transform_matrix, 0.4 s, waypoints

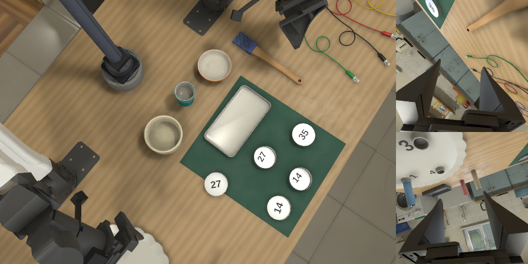R 292 -305 111, 77 8 -63, 2 99 14, 75. L 290 288 109, 78 -10 -62, -37 73 -58, 75. Camera 348 -148 879, -12 16 -98, 79 62 0
right matrix: -0.636 0.020 0.771 0.292 0.123 0.990 0.075 -0.305 -0.762 0.142 -0.632 0.111; gripper: 0.075
left matrix: -0.503 -0.368 0.782 0.290 -0.681 0.726 -0.097 0.288 -0.532 -0.581 -0.616 0.109; gripper: 0.075

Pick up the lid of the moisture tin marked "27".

left matrix: -0.707 -0.058 0.705 0.302 -0.357 0.889 -0.286 0.202 -0.610 -0.454 -0.649 0.125
